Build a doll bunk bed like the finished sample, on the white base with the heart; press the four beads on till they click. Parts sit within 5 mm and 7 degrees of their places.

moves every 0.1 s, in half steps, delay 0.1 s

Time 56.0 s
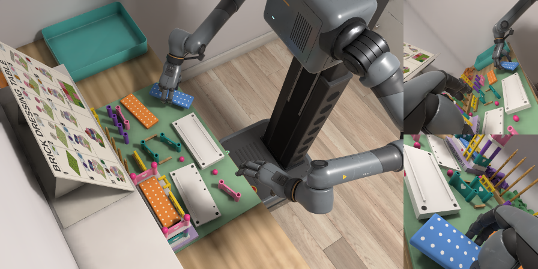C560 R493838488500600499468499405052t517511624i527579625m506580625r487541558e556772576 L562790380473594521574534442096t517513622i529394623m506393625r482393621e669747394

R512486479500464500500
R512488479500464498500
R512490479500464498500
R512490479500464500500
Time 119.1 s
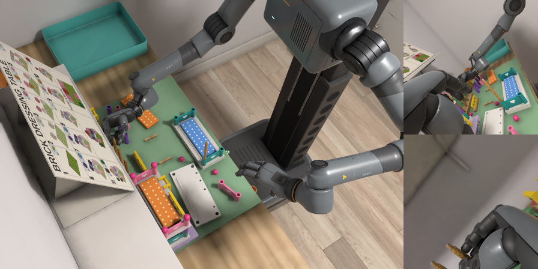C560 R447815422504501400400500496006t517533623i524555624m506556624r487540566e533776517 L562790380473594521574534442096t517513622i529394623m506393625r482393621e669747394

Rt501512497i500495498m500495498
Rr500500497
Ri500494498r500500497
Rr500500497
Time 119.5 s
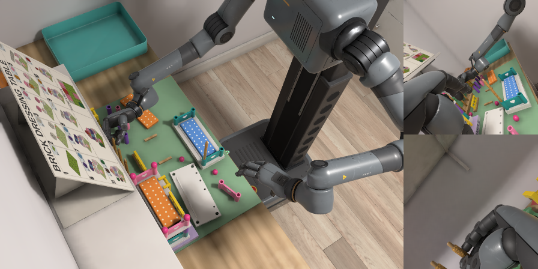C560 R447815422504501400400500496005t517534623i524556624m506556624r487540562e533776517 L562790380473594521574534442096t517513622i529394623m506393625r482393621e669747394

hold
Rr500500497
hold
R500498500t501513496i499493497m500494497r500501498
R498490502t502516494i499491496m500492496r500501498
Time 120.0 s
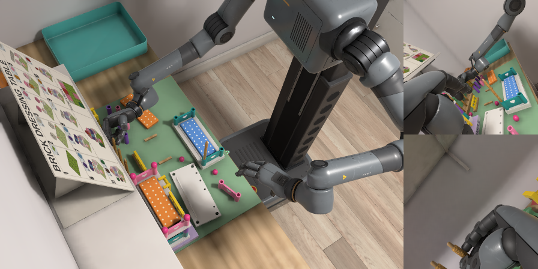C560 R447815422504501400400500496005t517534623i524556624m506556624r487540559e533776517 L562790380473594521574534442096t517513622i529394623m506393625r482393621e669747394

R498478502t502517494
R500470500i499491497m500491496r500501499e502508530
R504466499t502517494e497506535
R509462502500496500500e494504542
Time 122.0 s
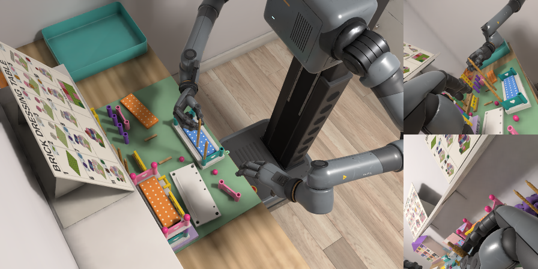C560 R518792428560501420420501440004t516535623i524555625m506555624r486543556e534772564 L562790380473594521574534442096t517513622i529394623m506393625r482393621e669747394

R578506505500478500500e509502504
R560510502500484500500
R541512502500488500500
R519510502
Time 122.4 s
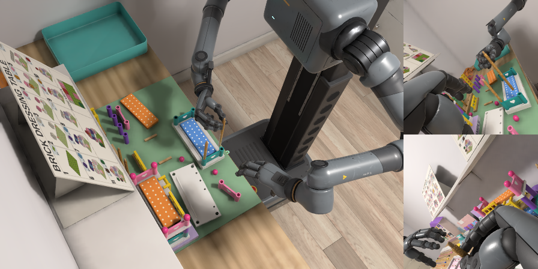C560 R537793430572501431431500428004t516535623i524555625m506555624r486543556e537773564 L562790380473594521574534442096t517513622i529394623m506393625r482393621e669747394

R504504501
hold
hold
hold
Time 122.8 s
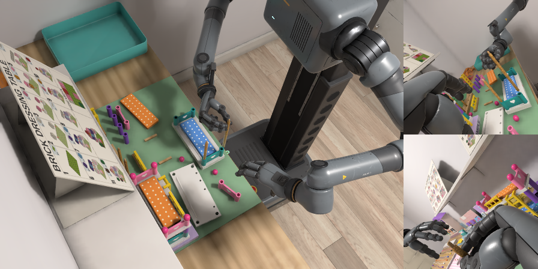C560 R538794430574501432432500426004t516535623i524555625m506555624r486543556e538773564 L562790380473594521574534442096t517513622i529394623m506393625r482393621e669747394

R498504500
R496508501498500500500
R496510501
R496512501
R498510498
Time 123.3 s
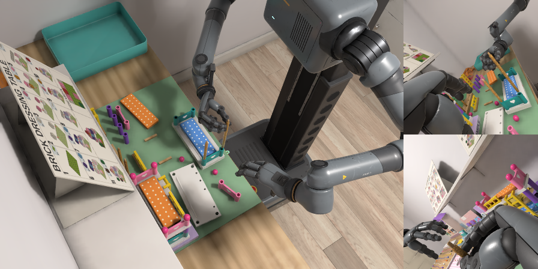C560 R538796430574500432432500426004t516535623i524555625m506555624r486543556e540774564 L562790380473594521574534442096t517513622i529394623m506393625r482393621e669747394

R498510498
R498508500
R498506500
R500504500
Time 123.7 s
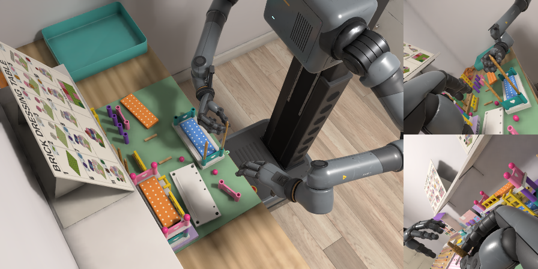C560 R537798430574500432432499426004t516535623i524555625m506555624r486543556e541775563 L562790380473594521574534442096t517513622i529394623m506393625r482393621e669747394

R500504500
R500506500
R500508500
R500510500
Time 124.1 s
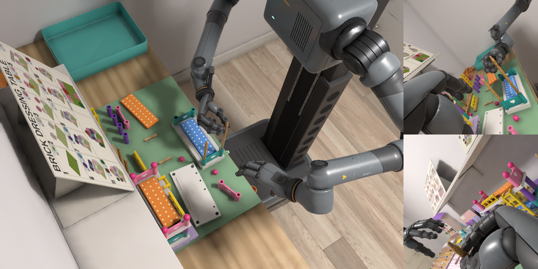C560 R537799430574500432432499426004t516535623i524555625m506555624r486543556e541776562 L562790380473594521574534442096t517513622i529394623m506393625r482393621e669747394

R500510500
R500510502
R500512502
R502512500
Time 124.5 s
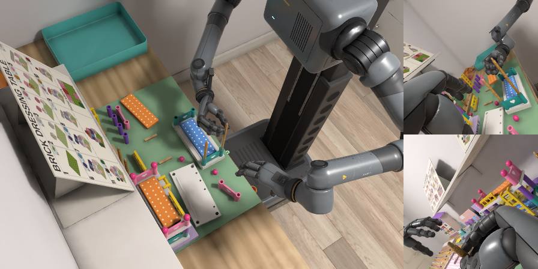C560 R537801430574500432432500426004t516535623i524555625m506555624r486543556e543777561 L562790380473594521574534442096t517513622i529394623m506393625r482393621e669747394

R502510498
R500510500
R500512500
R500512500
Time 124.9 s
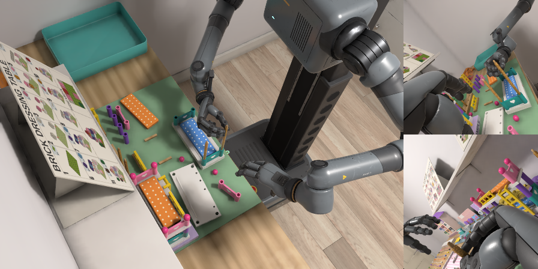C560 R537804430574500432432500426004t516535623i524555625m506555624r486543556e545778560 L562790380473594521574534442096t517513622i529394623m506393625r482393621e669747394

R500510500
R500512500
R500512500
R500512500
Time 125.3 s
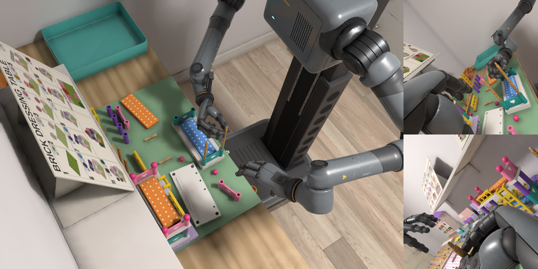C560 R537806430574500432432499426004t516535623i524555625m506555624r486543556e546779559 L562790380473594521574534442096t517513622i529394623m506393625r482393621e669747394

R500508500
R500504500
R500502500
hold
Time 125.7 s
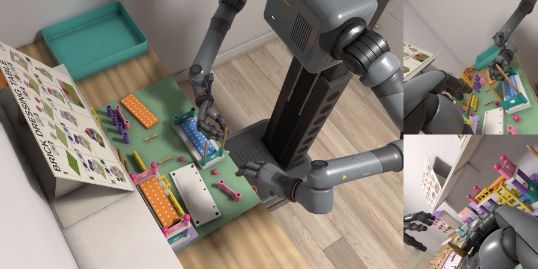C560 R537808430574500432432499426004t516535623i524555625m506555624r486543556e547779558 L562790380473594521574534442096t517513622i529394623m506393625r482393621e669747394

hold
hold
R500500502498500500500
hold
R500500502498500500500
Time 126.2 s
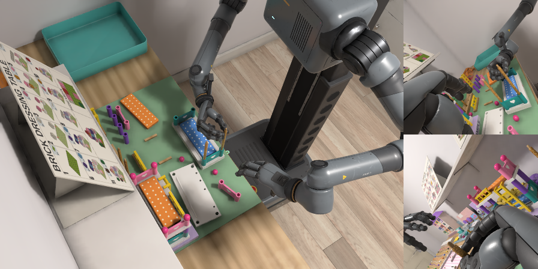C560 R537808430574500432432499426004t516535623i524555625m506555624r486543556e547779558 L562790380473594521574534442096t517513622i529394623m506393625r482393621e669747394

hold
R500504500
R500506500
R500506500
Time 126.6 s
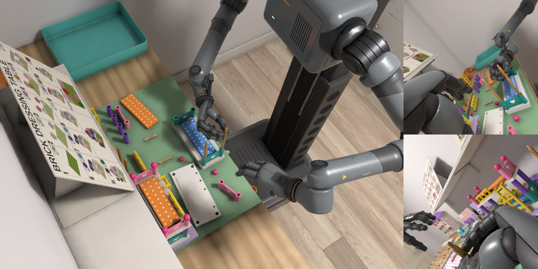C560 R537809430574500432432498426004t516535623i524555625m506555624r486543556e548779558 L562790380473594521574534442096t517513622i529394623m506393625r482393621e669747394

R500504500
R500504500
R500506500
R500510500
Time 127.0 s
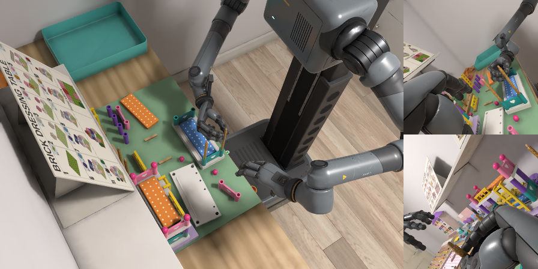C560 R537810430574499432432498426004t516535623i524555625m506555624r486543556e548780557 L562790380473594521574534442096t517513622i529394623m506393625r482393621e669747394

R500512500
R500510500
R500510500
R500512500
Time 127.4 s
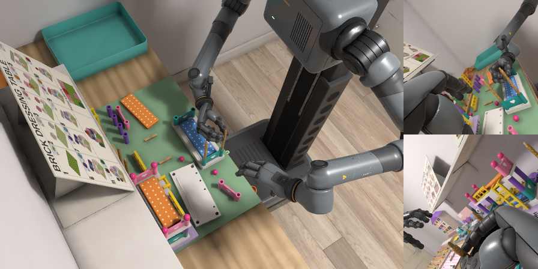C560 R537812430574499432432498426004t516535623i524555625m506555624r486543556e549781556 L562790380473594521574534442096t517513622i529394623m506393625r482393621e669747394

R500510500
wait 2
Rt501511497i499493498m500494498
Rt500503499i500498499m500499499
Rt500499500i500501500m500501500
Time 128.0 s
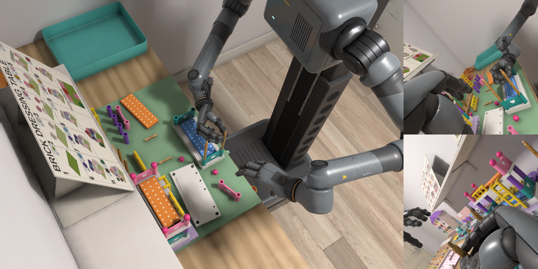C560 R537813430574499432432498426005t517534624i524555625m506555624r486543556e550781555 L562790380473594521574534442096t517513622i529394623m506393625r482393621e669747394

Rt500499500i500502500m500502500
Rt500499500i500502500m500502500
Rt500498500i500502500m500502500
Rt500493500i501508500m500508500r500499503
Rt500492500i501510500m500510500r500498506
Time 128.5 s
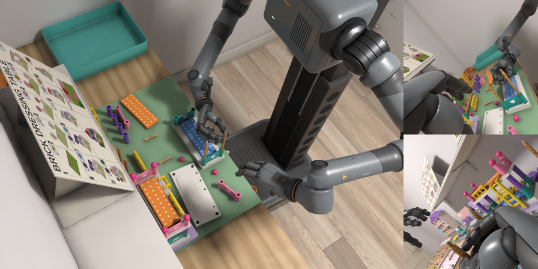C560 R537814430574500432432498426013t517530624i525560625m506559624r486542557e550781555 L562790380473594521574534442096t517513622i529394623m506393625r482393621e669747394

Rt500495500r500497507
Rr500499506
Rm500502500r500500505
hold
